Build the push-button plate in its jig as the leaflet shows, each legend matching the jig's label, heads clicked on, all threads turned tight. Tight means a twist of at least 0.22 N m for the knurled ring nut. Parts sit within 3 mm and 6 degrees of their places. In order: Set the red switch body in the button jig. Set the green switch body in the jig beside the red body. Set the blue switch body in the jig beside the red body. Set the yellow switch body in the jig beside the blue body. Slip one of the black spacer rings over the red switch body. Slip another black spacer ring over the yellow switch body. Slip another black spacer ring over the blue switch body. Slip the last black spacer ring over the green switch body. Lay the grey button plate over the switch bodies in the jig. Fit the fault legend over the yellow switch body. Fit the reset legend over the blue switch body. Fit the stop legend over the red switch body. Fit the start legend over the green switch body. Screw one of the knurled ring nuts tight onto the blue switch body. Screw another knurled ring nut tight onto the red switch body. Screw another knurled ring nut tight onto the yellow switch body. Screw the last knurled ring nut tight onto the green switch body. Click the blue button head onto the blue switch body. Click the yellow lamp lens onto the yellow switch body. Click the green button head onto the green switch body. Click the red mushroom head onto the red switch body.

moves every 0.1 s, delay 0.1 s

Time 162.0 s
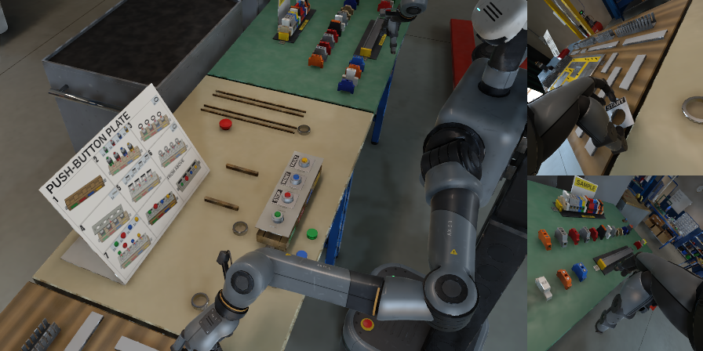C545 R605706618500600500494500600096t517487622i529606623m506607625r482607621e694645580 L475734356501600500580499561033t516487610i527420611m506455564r487458557e585686359

L501500499 B490499576
Lt502492499r500499500 B491499573
B491499568
B492499559
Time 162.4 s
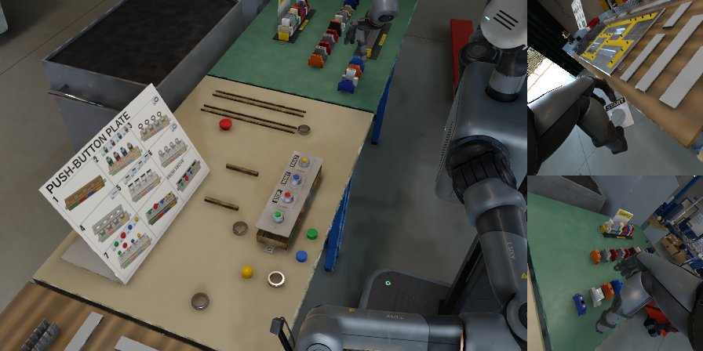C545 R576706603501600500472500596096t517487622i529606623m506607625r482607621e671645587 L509734319501600501563499578033t516487610i527420611m506455564r486458557e615686347

L499499501 B493499549
B495500538
R501500501 B497500527
L499500502 B498500514
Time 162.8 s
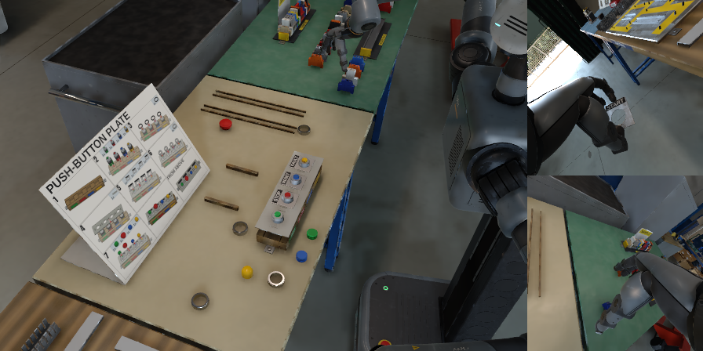C545 R558706590501600500457500590096t517487622i529606623m506607625r482607621e655645589 L536734299500600501550499586033t517487610i527420611m506455564r486457557e637686343

R501501501 L498500502
hold
R500500501
hold
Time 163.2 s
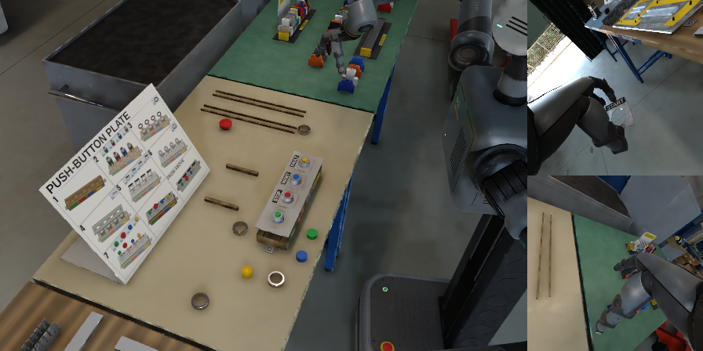C545 R556706588500600500455500589096t517487622i529606623m506607625r482607621e653645589 L541733297500600501548499588033t517487610i527420611m506455564r486457557e640686343

L500500500500501500500
L500500500
hold
L500500500
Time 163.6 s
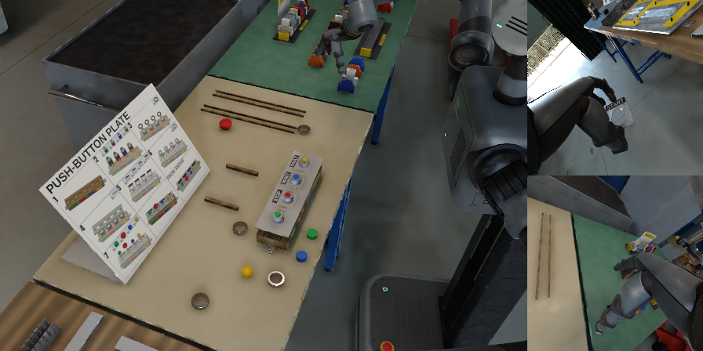C545 R556706588500600500455500589096t517487622i529606623m506607625r482607621e653645589 L540734297500600501549499587033t517487610i527420611m506455564r486457557e640686343

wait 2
L497499509500502500500
L493497519500505500500
L488496532500509500500
L484495543500512500500
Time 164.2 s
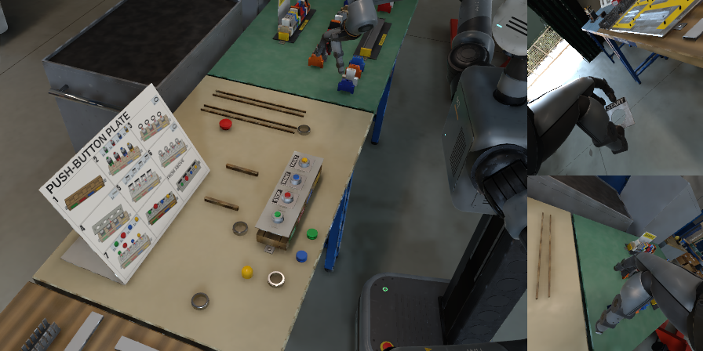C545 R556706588500600500455500589096t517487622i529606623m506607625r482607621e653645589 L539733301500600501552499585033t517487610i527420611m506455564r486457557e640686343

L481494552500514500500e495494498
L479493556500515500500
L479493559500516500500
L478493559501516500500
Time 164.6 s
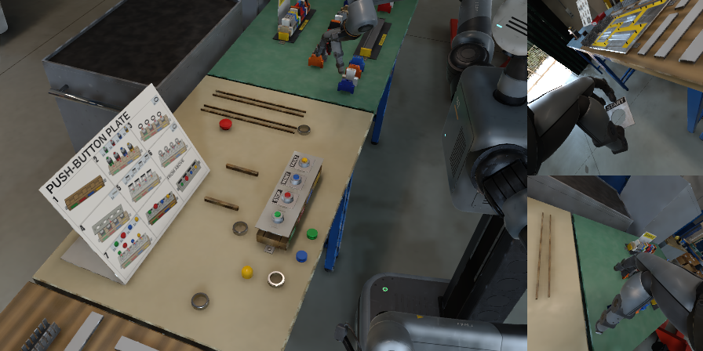C545 R556706588501600500455500589096t517487622i529606623m506607625r482607621e653645589 L532731319501600500566500575033t517487610i527420611m506455564r486457557e639684342

L478493558501516500500e481488496
L478493558501516500500e479484496
L479493559500516500500e474483497
Re500498500 L480493560500516500500e473482499
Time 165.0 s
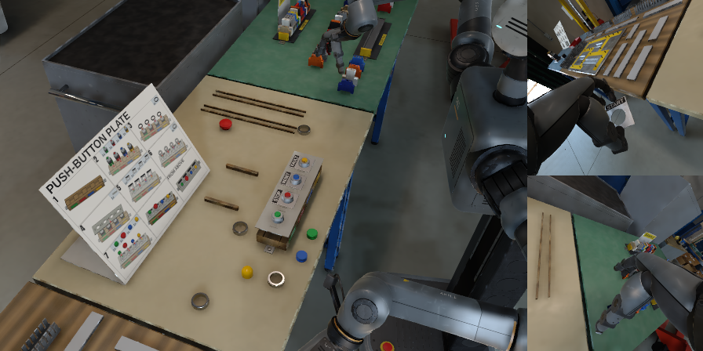C545 R556706588500600500455500589096t517487622i529606623m506607625r482607621e653645589 L521728347501600500583499555033t517487610i527420611m506455564r486457557e631680341

L483493560501516501500e473479500
L487493560501516501500e473474502
L492494561501516500500e472470505
L494492563501516500500e469460510
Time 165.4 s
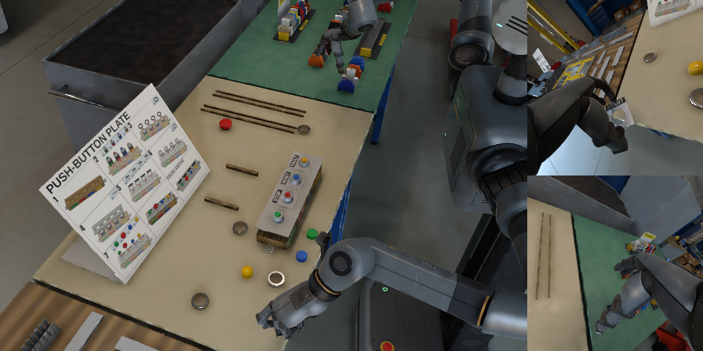C545 R556706588500600500455500589096t517487622i529606623m506607625r482607621e653644589 L513725373501600500594500534033t517487610i527420611m506455564r486457557e618670341

L495493562501516500500e468444518
L496492560500516501500e467429532
L496492560500516501500e468433542
L496494563501516500500
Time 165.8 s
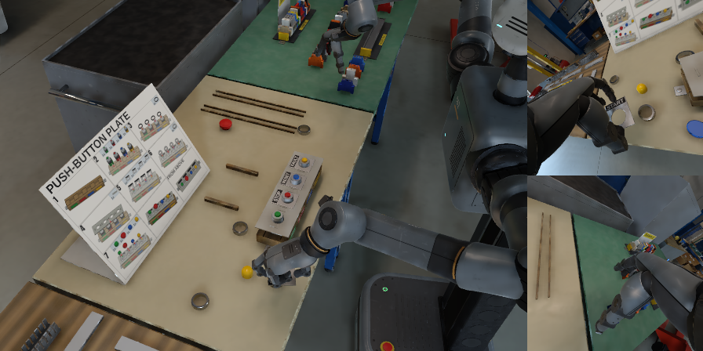C545 R556706588500600500455500589096t517487622i529606623m506607625r482607621e653644589 L511722400500600499599500510033t517487610i527420611m506455564r486457557e604645349

L496493563501516500500e471467540
L496494562501516500500e472486530
L496496557501515500500e474497523
L496499549502513500500e476503518
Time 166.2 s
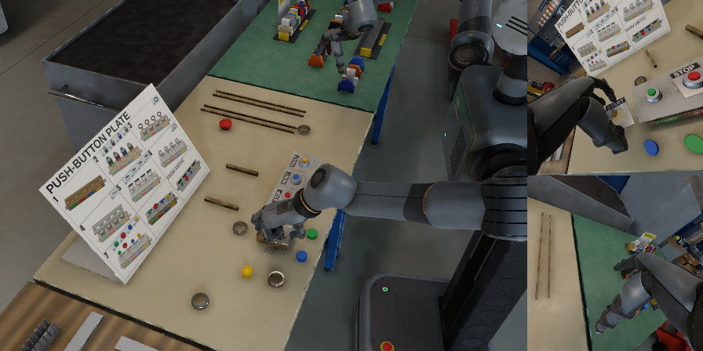C545 R556706588500600500455500589096t517487622i529606623m506607625r482607621e653645589 L510720424500600498599499489033t517487610i527420611m506455564r486457557e591630367

L497502533502508500500e482504513
L498506517e489503509
L499505507501501501500e494503504
L499503502
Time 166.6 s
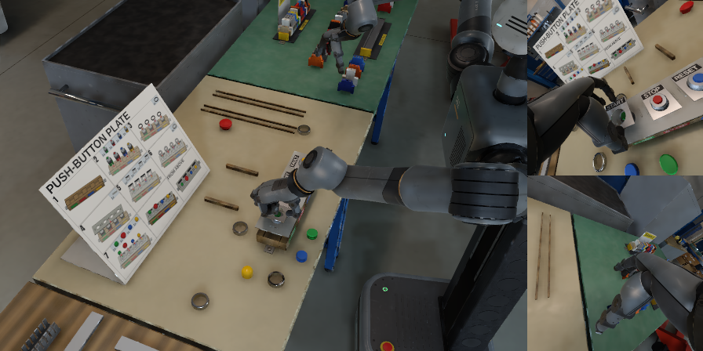C545 R556707589501600500455500589096t517487622i529606623m506607625r482607621e653644589 L508721442501600500597499474033t517487610i527420611m506455564r486457557e583630373

hold
hold
hold
hold
hold
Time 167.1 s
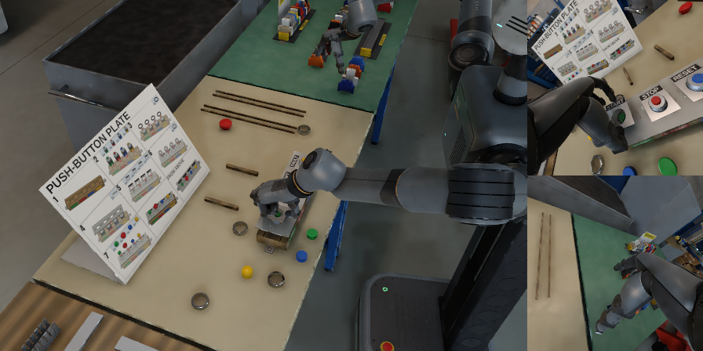C545 R556706588500600500455500589096t517487622i529606623m506607625r482607621e653644589 L508722443500600500596500474033t517487610i527420611m506455564r486457557e583631373

L500501500500499500500
L500501501499498500500
L500502502499498500500
L500503501
L500505500
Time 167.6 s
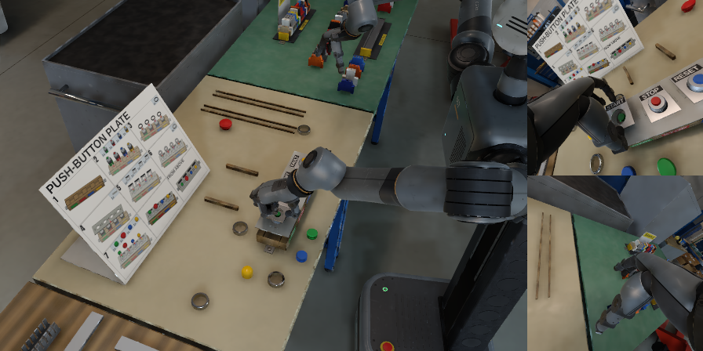C545 R556706588500600500455500589096t517487622i529606623m506607625r482607621e653644589 L508723443500600500597500475033t517487610i527420611m506455564r486457557e582630374

L500505500
L500505500
L500505500
L500505500
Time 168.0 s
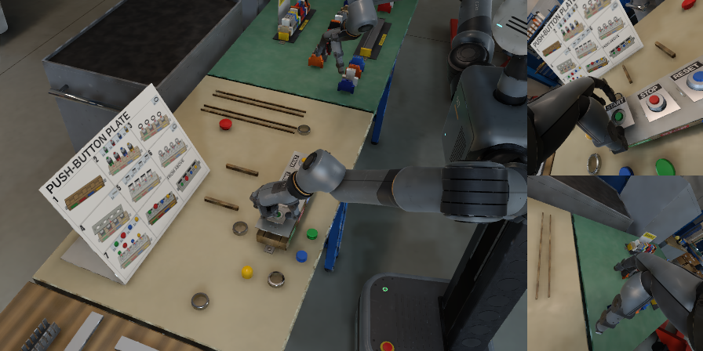C545 R556706588500600500455500589096t517487622i529606623m506607625r482607621e653644589 L508725443500600499597499476033t517487610i527420611m506455564r486457557e581631375

L500505499
L500506499
L500506499
L500506499
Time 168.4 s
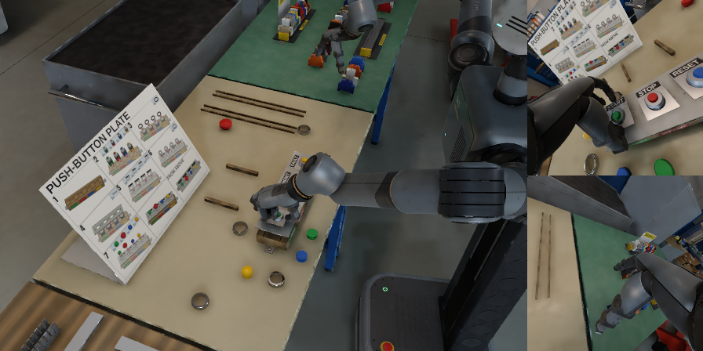C545 R556706588500600500455500589096t517487622i529606623m506607625r482607621e653644589 L508727443500600499597500476033t517487610i527420611m506455564r486457557e580632375

L500505500
hold
L500503499
hold
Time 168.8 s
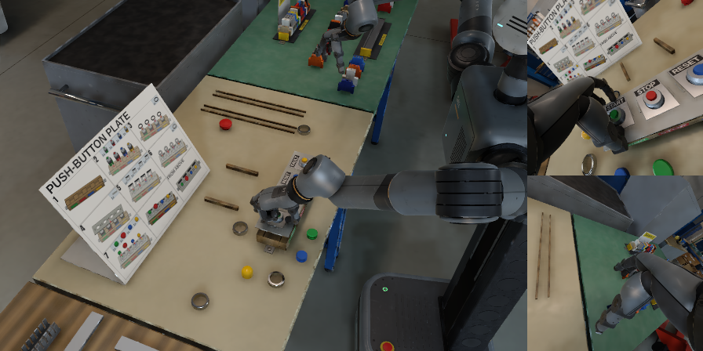C545 R556706588500600500455500589096t517487622i529606623m506607625r482607621e653644589 L508729443500600500597500476033t517487610i527420611m506455564r486457557e579633375

hold
L500502499t501494499i499506499
L500501499t501498500i500502500
L500499499t500501501i500499501
L500498499t500502502i500498502
L500497500t499502503i500497504
L501494500t499503504i500496505m500501503r500501502
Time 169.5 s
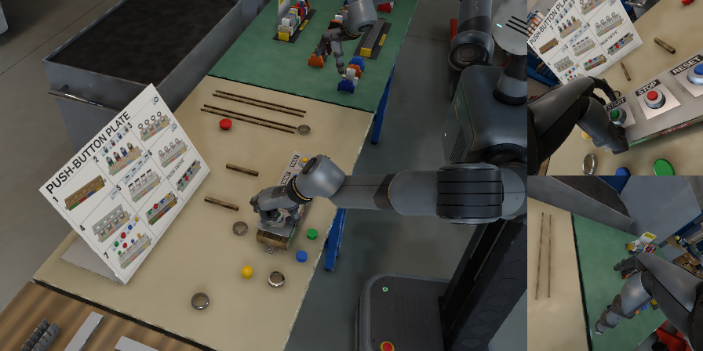C545 R556706588501600500455500589096t517487622i529606623m506607625r482607621e653644589 L508728443500600499597499476035t517488611i527419612m506455564r486457557e580633375

L501488495500499500500t500503504i500498504m500501507r500502506
L500484487500496500500m500502507r500503507
L500490471500490500500m500500507r500502506
L501500455500483500500m500500505r500501504
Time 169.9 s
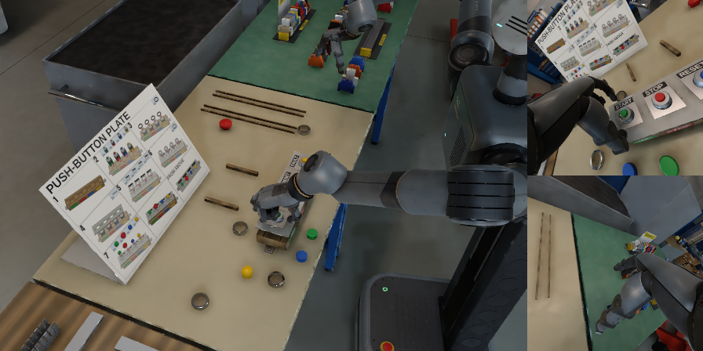C545 R556706588500600500455500589096t517487622i529606623m506607625r482607621e653644589 L508723439500600500598500480039t517492616i527416617m506457570r487460563e583631373

L501506447500479501500r500500503
L501511447500479501500
L501518451500479500500
L501524457500480500500
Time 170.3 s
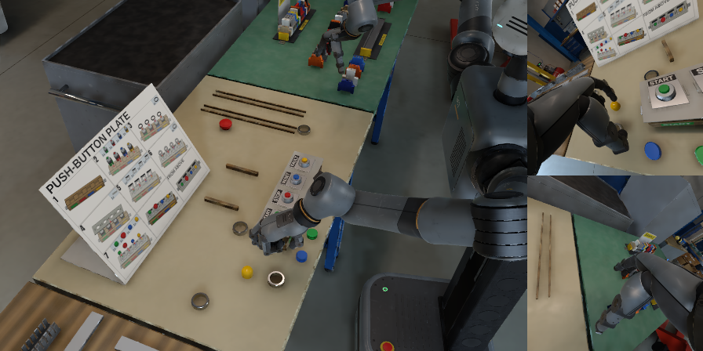C545 R556706588500600500455500589096t517487622i529606623m506607625r482607621e653644589 L508726417499600500599501510039t517492616i527416617m506456574r487460566e590636362

L500525473499485501500
L500522489499490500500
L500513498499495500500
L500505500
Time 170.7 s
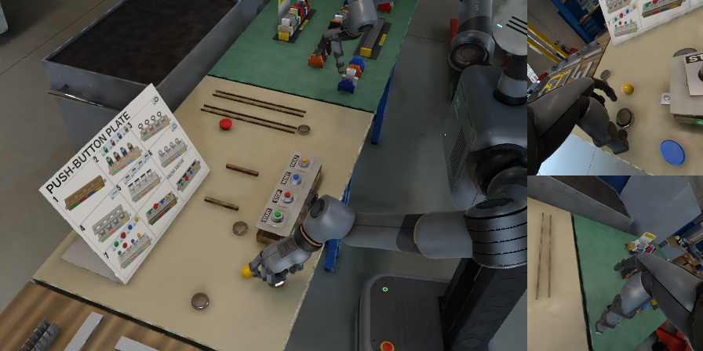C545 R556706588500600500455500589096t517487622i529606623m506607625r482607621e653644589 L509736407499600499595501530039t517492616i527416617m506456574r487460566e589639361

L500501500
hold
hold
hold
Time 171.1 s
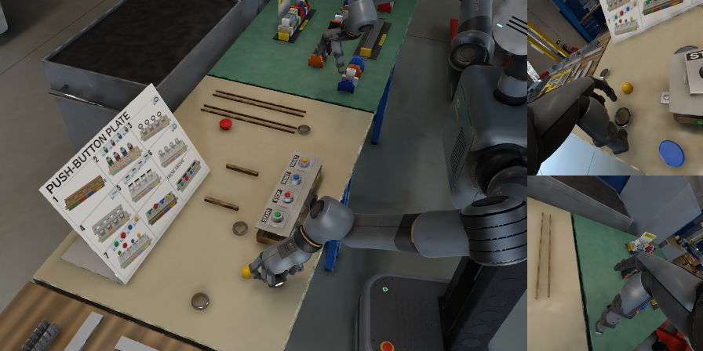C545 R556706588500600500455500589096t517487622i529606623m506607625r482607621e653644589 L509737407499600499595501530039t517492616i527416617m506456574r487460566e588639362

L499506500501500500500t500497496i500503496
L499511500t500498500i500502500
L499513499t500495500i500505500m500500499r500500499
L500512500t500498498i500501500m500500501r500500501
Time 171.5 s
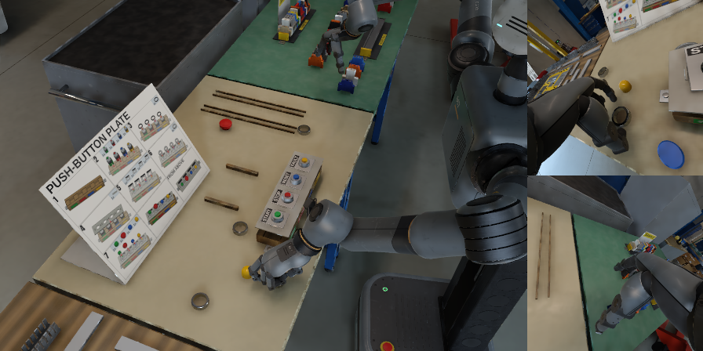C545 R556706588500600500455500589096t517487622i529606623m506607625r482607621e653644589 L508739407499600500595501530036t517490614i527418615m506456574r487460566e587639363

L500510500t500497499i500503498m500500499r500500499
L500508500t500495499i500505498m500500497r500500497e494497507
Lt500493500i499507498
Lt501493500m500500497r500500497
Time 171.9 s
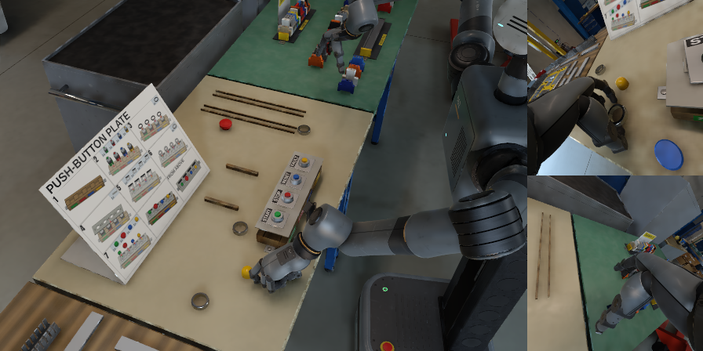C545 R556706588500600500455500589096t517487622i529606623m506607625r482607621e653644589 L508743407499600500595501530032t517487613i527422614m506456573r487460565e585639365

Lt501494499i500503498m500500497r500500497
L498505498m500500497r500500497
Lt500498500i500498499m500500497r500500497
Lt501494497i500505495m500500497r500500497
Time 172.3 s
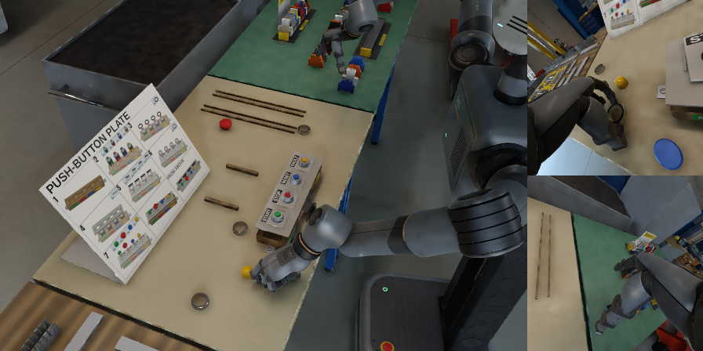C545 R556706588500600500455500589096t517487622i529606623m506607625r482607621e653644589 L508743407499600500595501530025t517483611i526427612m506456569r487460561e584638365

L499501499t501492495m500500497
Lm500500497r500499498
Lt500493497i500505498
Lt500495499m500499498r500499499
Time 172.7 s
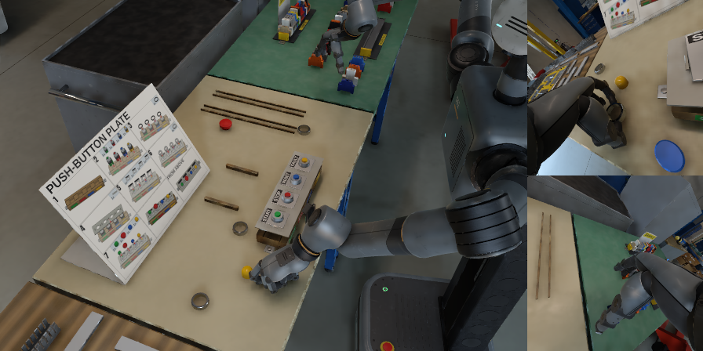C545 R556706588501600500455500589096t517487622i529606623m506607625r482607621e653644589 L508744407499600500595501530020t518479607i526429608m506456565r487459558e584639365

Lr500499499
L500499500r500499499
hold
hold
hold
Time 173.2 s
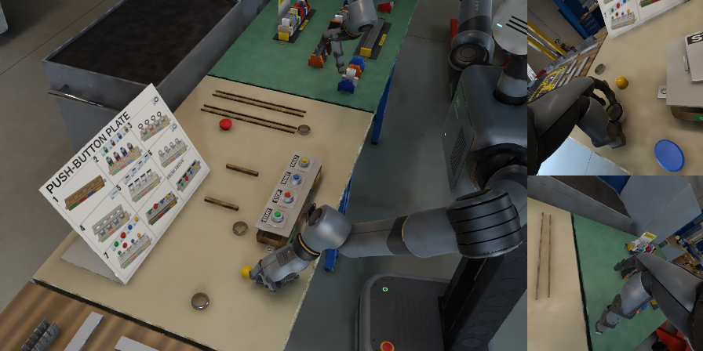C545 R556706588500600500455500589096t517487622i529606623m506607625r482607621e653644589 L508743407499600500595501530020t517479608i526429608m506455564r487458557e584639365

hold
L500499500
L499497500
L500494500
L500490500
L500484500
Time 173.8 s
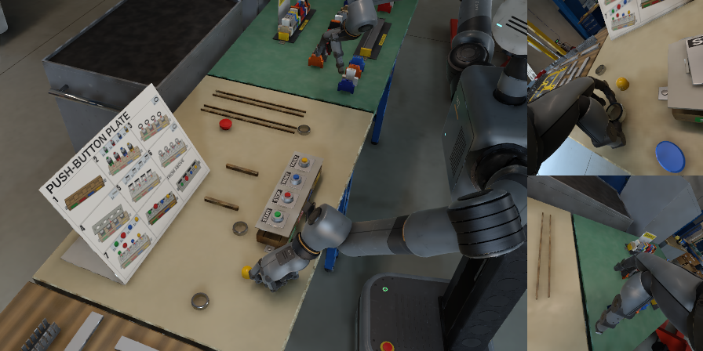C545 R556706588500600500455500589096t517487622i529606623m506607625r482607621e653644589 L508743407499600500595501530020t517479608i526429608m506455564r487458557e585638365

L500477501
L501467501
L500457500
L500453500
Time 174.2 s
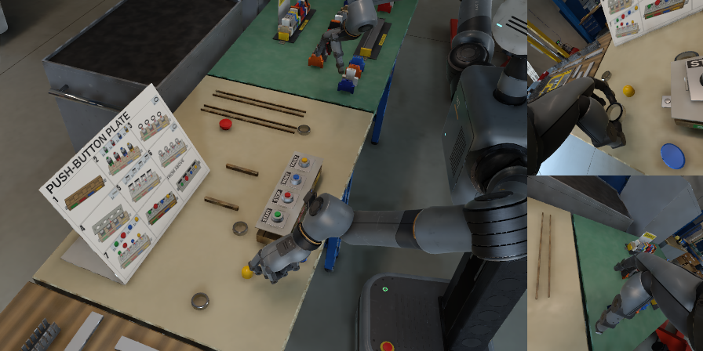C545 R556706588501600500455500589096t517487622i529606623m506607625r482607621e653644589 L508732407499600500595501530020t517479608i526429608m506455564r487458557e590636362

L500454500
L500464500500500499500
L500475500
L500487500
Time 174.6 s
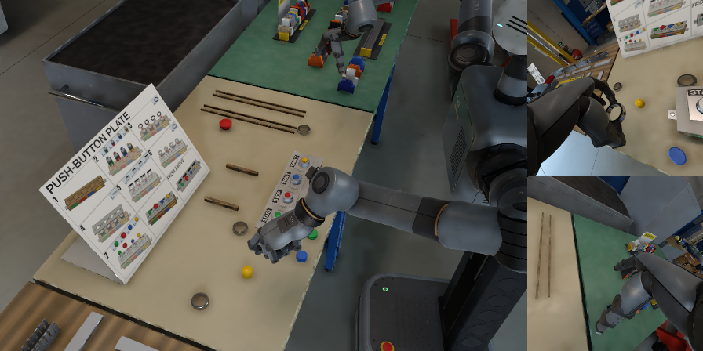C545 R556706588500600500455500589096t517487622i529606623m506607625r482607621e653644589 L508713407499600500595501530020t517479608i526429608m506455564r487458557e598637357

hold
hold
hold
hold
L500499498
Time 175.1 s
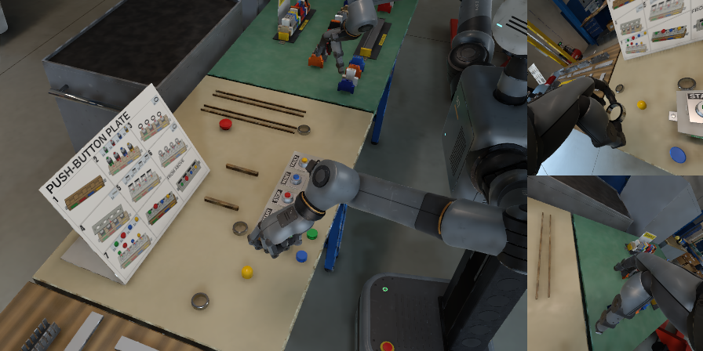C545 R556706588500600500455500589096t517487622i529606623m506607625r482607621e653644589 L508710407499600500595500530020t517479608i526429608m506455564r487458557e599637356

L499497494500501500500
L499494489500502500500
L499493485500503500500
L499493484500504500500e511513489
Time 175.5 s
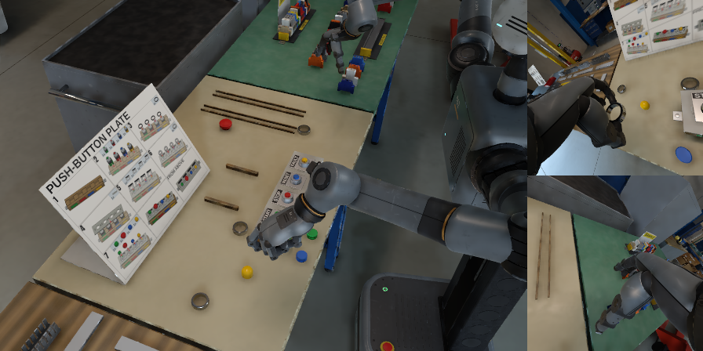C545 R556706588501600500455500589096t517487622i529606623m506607625r482607621e653644589 L508708404499600500596501528020t517479608i526429608m506455564r487458557e601639354

L499494484500505500500e511516488
L499495486500507500500
L500497488499509500500e509531484
L499500494499514500500e504540485
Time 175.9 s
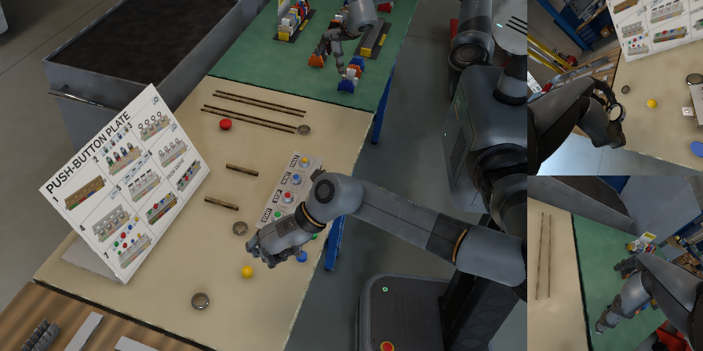C545 R556706588500600500455500589096t517487622i529606623m506607625r482607621e653644589 L507706397500600500598500520020t517479608i526429608m506455564r487458557e605647349

L498504508500522500500e499535490
L498508518500525500500e496523495
L498506524500523501500e491517499
L498504527500521501500e486519501
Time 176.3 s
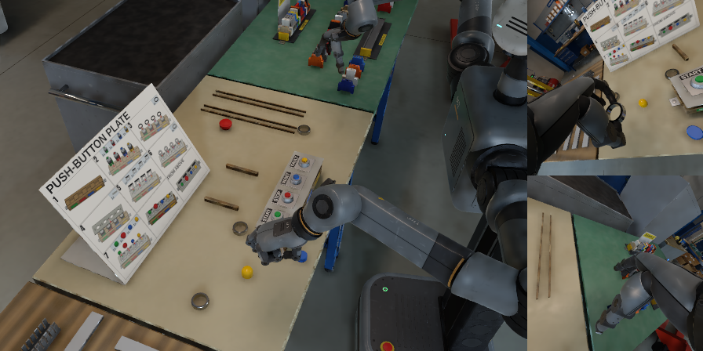C545 R556706588500600500455500589096t517487622i529606623m506607625r482607621e653644589 L507708401499600500599501489020t517479608i526429608m506455564r487458557e606660344

L498504530500520500500e483523501
L498504534500522500500e477524505
L499502539500523500500e474524507
L500501541501523500500e473520510
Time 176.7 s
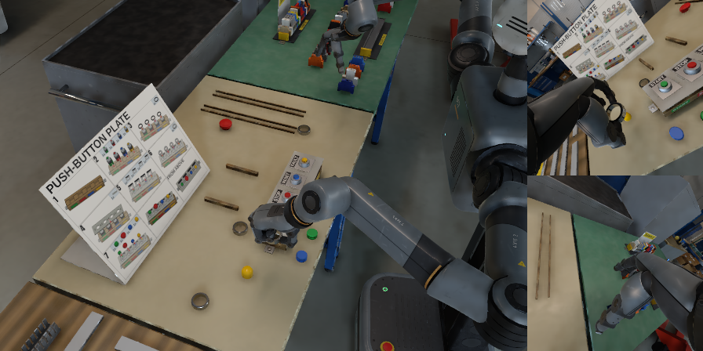C545 R556706588500600500455500589096t517487622i529606623m506607625r482607621e653644589 L506710414499600500591500458020t517479608i526429608m506455564r487458557e598670345

L502499542501524500500e473517512
L504498541500523501500e474512513
L504498537500520501500e476508513
L505498532500518500500e479508513
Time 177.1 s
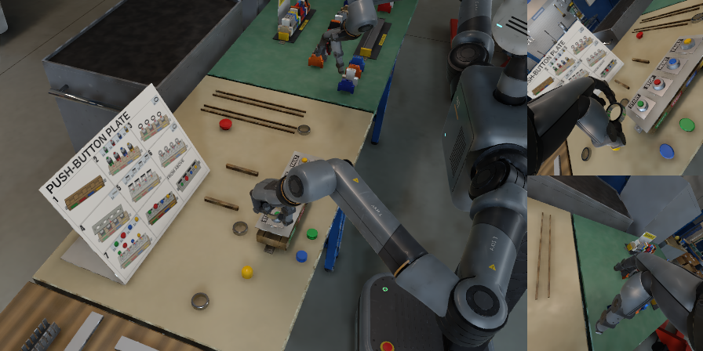C545 R556706588501600500455500589096t517487622i529606623m506607625r482607621e653644589 L507710432499600500571501430020t517479608i526429608m506455564r487458557e586677350

L505497527501515500500t502495499i499506498r500499500e482505512
L504498520501511500500e487502509
L503499513500507500500e492500505
L501499506500503500500e496501503
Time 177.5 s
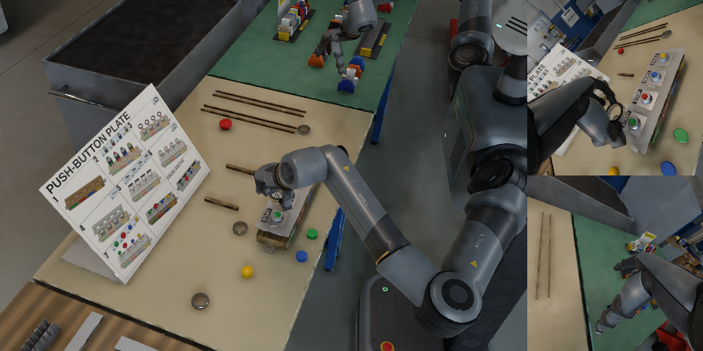C545 R556706588501600500455500589096t517487622i529606623m506607625r482607621e653645589 L508709443499600501555501417020t518479608i526429608m506455564r486457557e578680355

L500500502501501500500e499501501
L500499500
hold
hold
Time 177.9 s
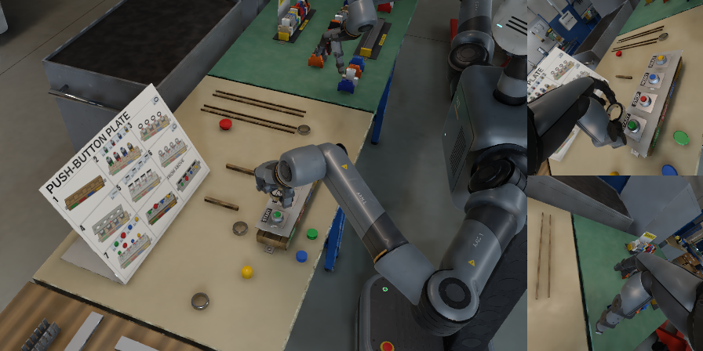C545 R556706588500600500455500589096t517487622i529606623m506607625r482607621e653644589 L508709444499600501554501416020t518479608i526429608m506455564r486457557e577679356

L502501502500494500500
L503502506500488500500
L505504510500480500500
L507505514500472500500
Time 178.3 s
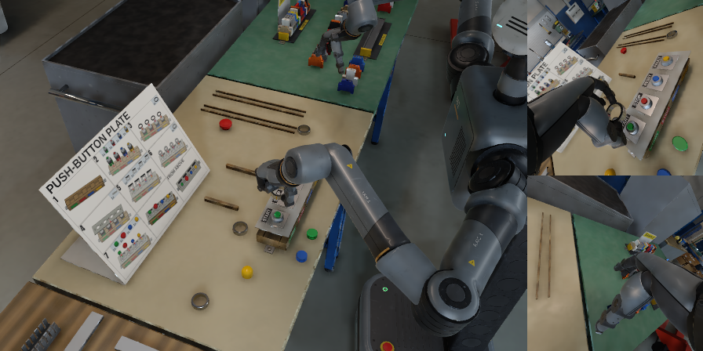C545 R556706588501600500455500589096t517487622i529606623m506607625r482607621e653644589 L509709445499600501561501421020t518479608i526429608m506455564r486457557e577679355

L508505517500467500500
L509505519500464500500
L509506519500462500500
L508505519500461500500
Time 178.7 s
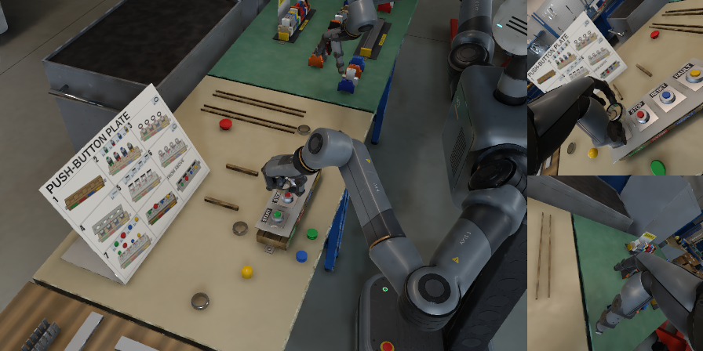C545 R556706588500600500455500589096t517487622i529606623m506607625r482607621e653644589 L513712453499600500593501463020t518479608i526429608m506455564r486457557e572683360

L509505519500461500500
L509506520499461500500e468510547
L509507519499462500500e470493545
L509507520499461500500e470470544
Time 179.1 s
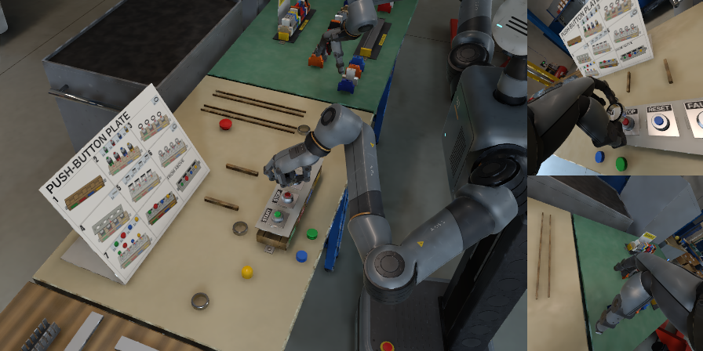C545 R556706588501600500455500589096t517487622i529606623m506607625r482607621e653644589 L517714461499600500598501520020t518479608i526429608m506455564r486457557e560689376

L508506519500461500500e473445543
Re500500500 L508506517500461500500e480435543
L508506516500461500500e487444547
L508506516500461500500e493458547
